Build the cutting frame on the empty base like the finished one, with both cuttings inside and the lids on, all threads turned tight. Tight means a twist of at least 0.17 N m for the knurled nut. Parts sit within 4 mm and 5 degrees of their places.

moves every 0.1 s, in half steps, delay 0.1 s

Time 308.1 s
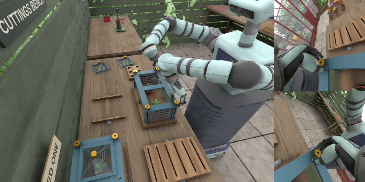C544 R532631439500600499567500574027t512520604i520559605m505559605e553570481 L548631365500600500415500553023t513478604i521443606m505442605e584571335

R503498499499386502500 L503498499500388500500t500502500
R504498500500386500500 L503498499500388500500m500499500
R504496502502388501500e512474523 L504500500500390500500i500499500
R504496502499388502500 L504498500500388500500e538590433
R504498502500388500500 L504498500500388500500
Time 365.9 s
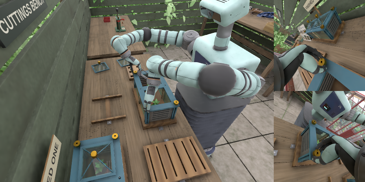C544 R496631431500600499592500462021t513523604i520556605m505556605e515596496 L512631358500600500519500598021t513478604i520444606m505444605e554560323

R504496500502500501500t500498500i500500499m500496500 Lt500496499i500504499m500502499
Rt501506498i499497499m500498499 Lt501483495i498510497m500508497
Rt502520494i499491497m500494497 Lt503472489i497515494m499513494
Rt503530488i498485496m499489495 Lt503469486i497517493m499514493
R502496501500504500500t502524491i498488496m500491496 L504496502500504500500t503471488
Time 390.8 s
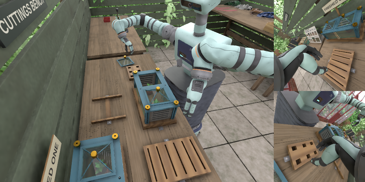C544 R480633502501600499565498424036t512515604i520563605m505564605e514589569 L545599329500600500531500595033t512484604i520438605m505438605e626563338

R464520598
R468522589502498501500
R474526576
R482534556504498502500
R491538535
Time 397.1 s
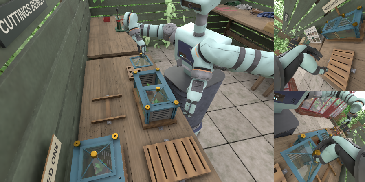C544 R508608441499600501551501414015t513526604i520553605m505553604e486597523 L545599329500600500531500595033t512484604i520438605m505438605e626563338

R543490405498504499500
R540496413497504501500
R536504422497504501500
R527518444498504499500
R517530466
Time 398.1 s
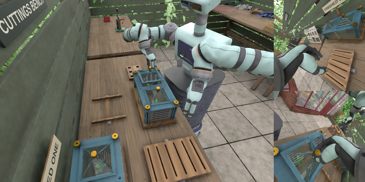C544 R518614417500600500547500412015t513526604i520553605m505553604e485600499 L545599329500600500531500595033t512484604i520438605m505438605e627563338

hold
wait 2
R500498504
Ri498492498m500495499
hold
hold
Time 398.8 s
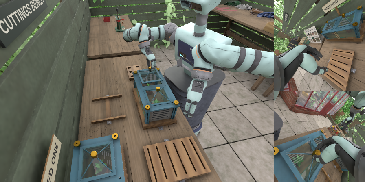C544 R518614417500600500547500412015t513526604i520553605m505553605e485600500 L545599329500600500531500595033t512484604i520438605m505438605e627563338

R500506504500504496500
R498516504501506494500
R499520502500504496500
R501518503
R503514503
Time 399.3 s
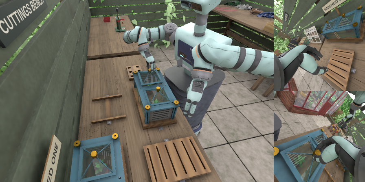C544 R518619417503600500544499410015t513526604i520553605m505553605e485604501 L545599329500600500531500595033t512484604i520438605m505438605e627563338

R501512503
R501506503
hold
R501498503
hold
Rt502510497i499494498m500496498
Rt501503499i500498499m500499499
R501496503t500499500i500501500m500501500
R501492503t500499500i500501500m500501500
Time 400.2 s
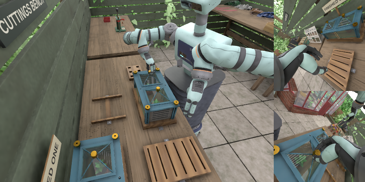C544 R518621417503600500544499410017t513525604i520554605m505554605e485605501 L545599329500600500531500595033t512484604i520438605m505438605e627563338

R501488503t500498500i500502500m500502500
R501468503t500498500i500503500m500503500
R502448505
R510432517t500492500i500508500m500508500
R521426533t500487500i500512500m500513500
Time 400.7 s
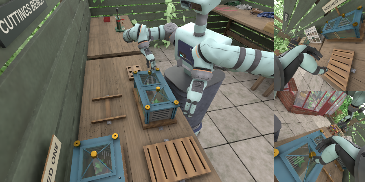C544 R519611418503600500544499410025t513521604i520559605m505558605e485599500 L545599329500600500531500595033t512484604i520438605m505438605e627563338

R534440556t500482500i500516500m500517500
R545460576t500481500i500517500m500518500
R548472580t500482500i500518500m500518500
R544478574t500484499i500514499m500515500
R537482562i500509499m500510500
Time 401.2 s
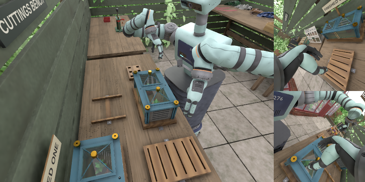C544 R531599438502600499544498410081t513492604i520587605m505587605e484593510 L545599329500600500531500595033t512484604i520438605m505438605e627563338

R529486548
R522490534
R514494523
R508496512
hold
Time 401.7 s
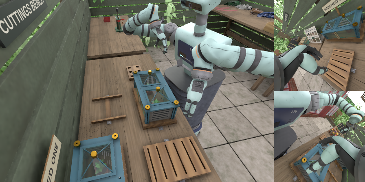C544 R535598444503600500544499410081t513489603i520589604m505590605e485592514 L545599329500600500531500595033t512484604i520438605m505438605e626563338

hold
R501498503
hold
hold
hold
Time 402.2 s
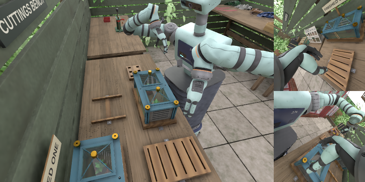C544 R535598444503600500544499410081t513489603i520589604m505590605e485592514 L545599329500600500531500595033t512484604i520438605m505438605e626563338

hold
hold
hold
hold
hold
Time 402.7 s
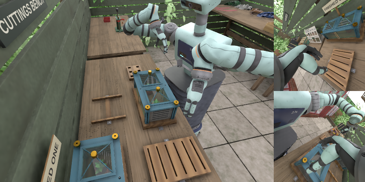C544 R535598444503600500544499410081t513489603i520589604m505590605e485592514 L545599329500600500531500595033t512484604i520438605m505438605e626563338

done
